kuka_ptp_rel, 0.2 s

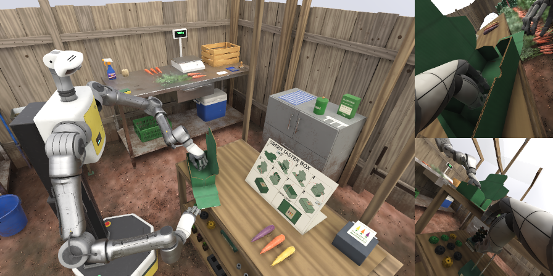R joints -5 35 3 97 110 -56 -79, 518 -312 837, 39 55 -74, 43 60 67, 57, tips 13 14 134, 25 87 135, 6 88 135, -11 88 131. L joints 50 38 -76 105 26 -45 48, 608 -6 892, 9 -9 -99, -69 71 -13, 11, tips 16 -38 133, 25 -65 136, 6 -65 135, -11 -66 132. Torso joints 812. Base. Camera 443 -1024 1822, 17 80 -57, 98 -21 0

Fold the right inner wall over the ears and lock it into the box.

R: PTP_REL {A1 2.38, A2 -0.30, A3 -1.71, A4 -0.72, A5 -1.65, A6 0.81, A7 1.46}
R: GRIP(57.4)
L: PTP_REL {A1 -0.26, A2 -0.40, A3 0.00, A4 -0.82, A5 -0.29, A6 0.27, A7 -0.05}
L: GRIP(13.9)
L: SET_thumb({thumb_x 0.0, thumb_y 1.0, thumb_z 0.2})
